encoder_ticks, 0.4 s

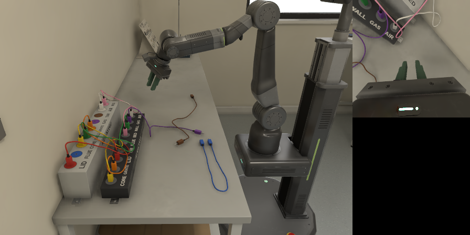R joints -6 20 81 -14 58 -31, 595 -54 150, 38 -16 -91, 60 -71 38, 22. Torso joints 253. Base. Camera 494 1053 567, -1 -89 -46, -100 1 0
1981,2271,2971,1894,2710,1690,22,253,0,0,2048

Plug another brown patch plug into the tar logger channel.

1993,2240,3042,1823,2751,1546,22,253,0,0,2048
